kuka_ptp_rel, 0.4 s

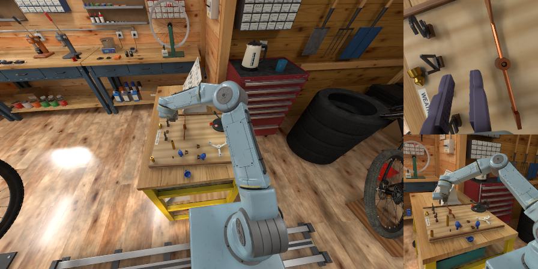R joints 0 55 50 85 -99 66 -110, 674 264 109, 51 -8 -86, -15 -99 1, 20. Torso joints 535. Base. Camera 19 176 661, 67 -8 -74, -11 -99 0

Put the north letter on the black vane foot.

PTP_REL {A1 -4.96, A2 4.95, A3 -0.71, A4 -8.52, A5 0.26, A6 -0.21, A7 -6.37}
